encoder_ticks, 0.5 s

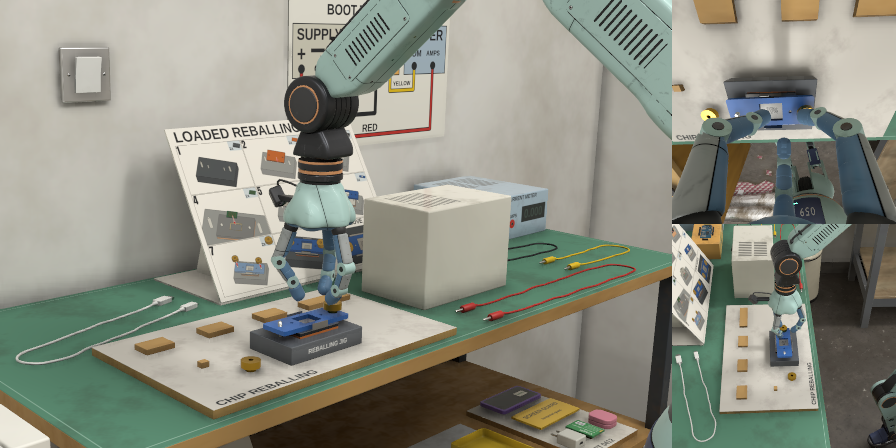R joints 9 35 91 1 47 130, 531 -85 89, 0 0 -100, -76 -65 0, 36, tips 0 -26 147, 23 13 147, -22 13 146. Torso joints 287. Camera -38 959 445, 45 -87 -22, -88 -47 2
2149,2445,3080,2064,2585,3526,36,0,-26,147,23,13,147,-22,13,146,287

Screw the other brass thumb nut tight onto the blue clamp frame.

2087,2451,3067,2052,2591,2964,36,0,-26,147,23,13,147,-23,13,146,287
